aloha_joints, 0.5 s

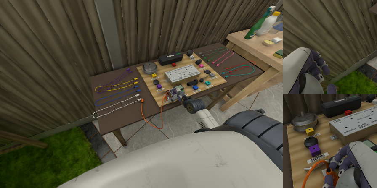R joints -27 23 15 113 33 -34 50, 442 -356 846, 48 50 -72, 74 -67 3, 1, tips 18 35 107, 19 58 108, 6 44 63, -10 42 56, -22 41 51. L joints -19 63 51 125 73 -92 12, 390 470 1136, 0 0 -100, -100 1 0, 10, tips 17 -29 107, 18 -65 108, 6 -43 74, -10 -40 66, -21 -40 59. Torso joints 773. Base. Head -22 55. Camera 117 -26 1474, 53 -22 -82, -38 -93 0
[-0.325, 1.095, 0.889, 2.177, 1.281, -1.607, 0.210, 0.10, 0.017, -0.029, 0.107, 0.018, -0.065, 0.108, 0.006, -0.043, 0.074, -0.010, -0.040, 0.066, -0.021, -0.040, 0.059, -0.474, 0.401, 0.264, 1.978, 0.569, -0.592, 0.876, 0.01, 0.018, 0.035, 0.107, 0.019, 0.058, 0.108, 0.006, 0.044, 0.063, -0.010, 0.042, 0.056, -0.022, 0.041, 0.051, 0.773, 0.000, 0.000, 0.000, -0.387, 0.959]

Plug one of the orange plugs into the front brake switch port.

[-0.324, 1.098, 0.885, 2.176, 1.281, -1.604, 0.213, 0.10, 0.017, -0.029, 0.107, 0.017, -0.064, 0.108, 0.006, -0.043, 0.074, -0.010, -0.040, 0.066, -0.021, -0.040, 0.059, -0.499, 0.527, 0.205, 1.919, 0.717, -0.462, 0.772, 0.00, 0.022, 0.063, 0.085, 0.024, 0.032, 0.087, 0.006, 0.044, 0.063, -0.010, 0.042, 0.056, -0.022, 0.042, 0.051, 0.773, 0.000, 0.000, 0.000, -0.387, 0.959]
